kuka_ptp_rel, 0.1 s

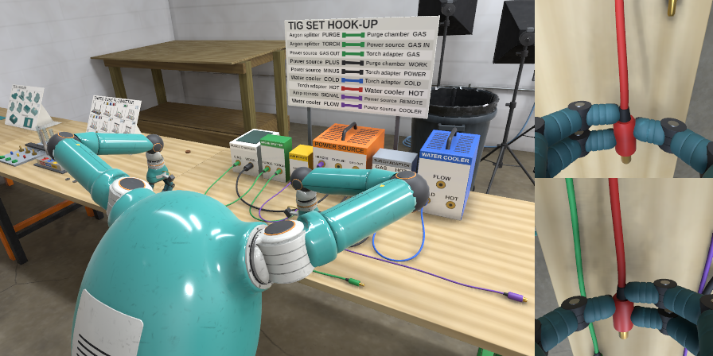R joints 110 60 -82 123 90 -87 86, 410 -131 44, 1 -12 -99, 100 2 1, 8, tips 0 -15 130, 12 9 130, -12 12 131. L joints 103 113 -92 108 95 -74 15, 405 525 62, 1 12 -99, -100 5 0, 9, tips 0 15 129, 12 -10 130, -12 -12 130. Torso joints 393. Base. Camera -435 -561 762, 74 51 -44, 54 -84 -7

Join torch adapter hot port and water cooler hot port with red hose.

R: PTP_REL {A1 0.75, A2 0.45, A3 0.69, A4 0.45, A5 0.75, A6 -0.63, A7 -2.73}
R: GRIP(0.0)
L: PTP_REL {A1 1.44, A2 0.17, A3 2.60, A4 1.09, A5 0.82, A6 -3.74, A7 -1.65}
L: GRIP(0.0)
L: SET_thumb({thumb_x 0.0, thumb_y -2.0, thumb_z -2.0})
L: SET_index({index_x 0.0, index_y 2.0, index_z -2.0})
L: SET_middle({middle_x 0.0, middle_y 1.0, middle_z -1.0})
